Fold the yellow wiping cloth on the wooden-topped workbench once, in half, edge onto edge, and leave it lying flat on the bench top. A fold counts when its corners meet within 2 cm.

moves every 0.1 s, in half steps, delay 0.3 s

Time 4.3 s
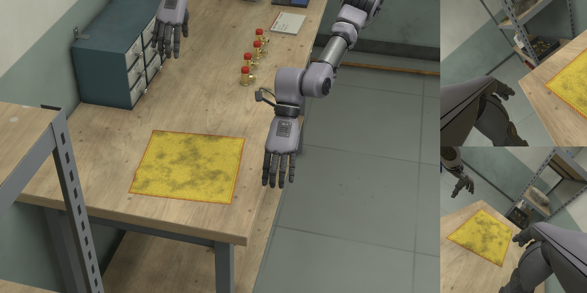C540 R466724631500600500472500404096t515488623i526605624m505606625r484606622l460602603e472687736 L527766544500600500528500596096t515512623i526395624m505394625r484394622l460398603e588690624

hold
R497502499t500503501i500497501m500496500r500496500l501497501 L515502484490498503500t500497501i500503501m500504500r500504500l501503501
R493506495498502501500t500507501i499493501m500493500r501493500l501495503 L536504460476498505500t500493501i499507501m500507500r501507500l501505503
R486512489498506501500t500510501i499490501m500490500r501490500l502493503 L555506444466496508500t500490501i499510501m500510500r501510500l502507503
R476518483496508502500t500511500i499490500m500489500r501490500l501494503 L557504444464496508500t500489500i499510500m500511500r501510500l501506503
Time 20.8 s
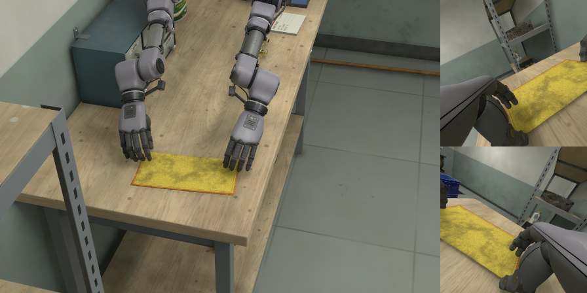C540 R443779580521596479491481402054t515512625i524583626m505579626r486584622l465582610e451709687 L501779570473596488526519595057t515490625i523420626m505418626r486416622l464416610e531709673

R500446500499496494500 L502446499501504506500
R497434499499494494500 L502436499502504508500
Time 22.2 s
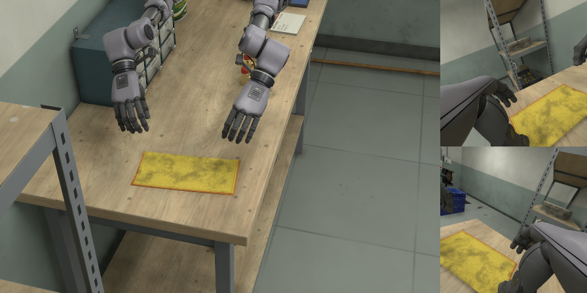C540 R443754581529593480495480402063t515508624i524586626m505586626r486585622l464586610e451711692 L502754570465593491530520593062t515492624i524415626m505415625r486414622l464414609e532711677

hold
hold
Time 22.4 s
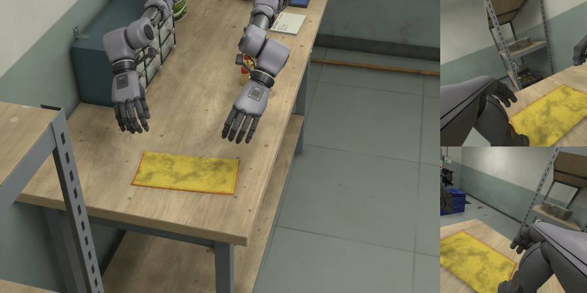C540 R443754581529593480495480402063t515508624i524586626m505586626r486585622l464586610e451711692 L502754570465593491530520593062t515492624i524415626m505415625r486414622l464414609e532711677

hold
hold
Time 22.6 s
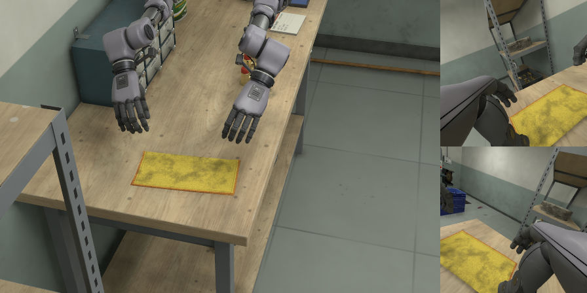C540 R443754581529593480495480402063t515508624i524586626m505586626r486585622l464586610e451711692 L502754570465593491530520593062t515492624i524415626m505415625r486414622l464414609e532711677

hold
hold
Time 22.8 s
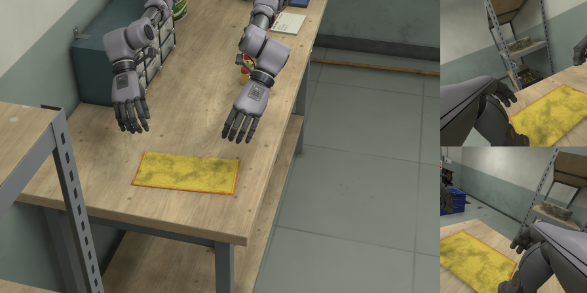C540 R443754581529593480495480402063t515508624i524586626m505586626r486585622l464586610e451711692 L502754570465593491530520593062t515492624i524415626m505415625r486414622l464414609e532711677

done
